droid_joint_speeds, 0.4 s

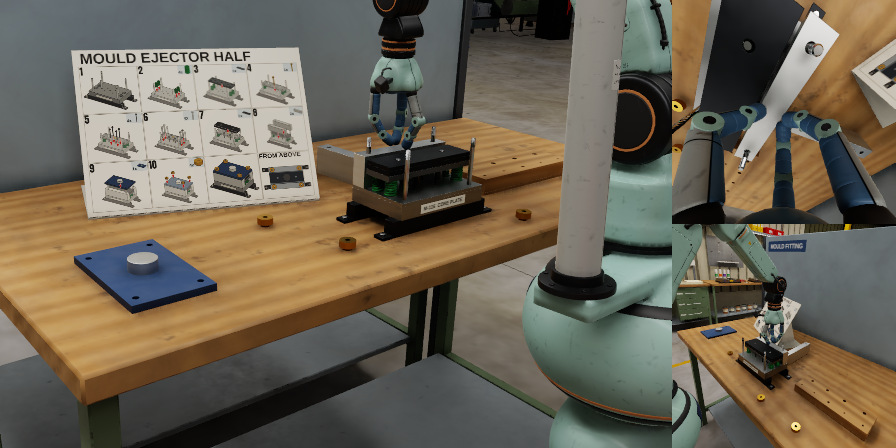R joints -2 21 107 -2 47 3, 469 8 1031, 0 -3 -100, 100 0 0, 13, tips 0 -31 145, 6 2 145, -5 2 146. Torso joints 318. Base. Camera -540 973 1380, 72 -60 -35, -63 -78 4

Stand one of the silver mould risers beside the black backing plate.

[0.00, 0.01, 0.00, 0.00, 0.00, 0.00, 0.56, 0.000, -0.036, 0.006, 0.094, 0.055, 0.015, -0.098, 0.056, 0.016, 0.000, 0.000, 0.000, 0.000]
